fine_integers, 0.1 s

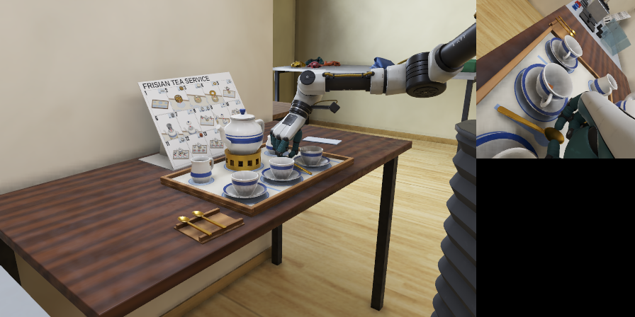R 423 -544 37, 7 -9 -99, 67 74 -2, 7, tips 17 31 106, 18 62 108, 7 44 67, -10 42 59, -22 41 53. Base. Camera 518 592 396, 4 -95 -30, -100 -4 -2
42340,-54375,3733,10968,28341,-914,673,1748,3132,10601,1808,6184,10814,663,4425,6654,-969,4192,5854,-2163,4107,5321,0,0,0

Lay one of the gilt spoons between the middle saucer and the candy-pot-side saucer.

42312,-54411,2385,11089,28307,-914,406,1732,3242,10504,1878,5789,10619,664,4434,6656,-984,4125,5912,-2119,4057,5361,0,-10,3
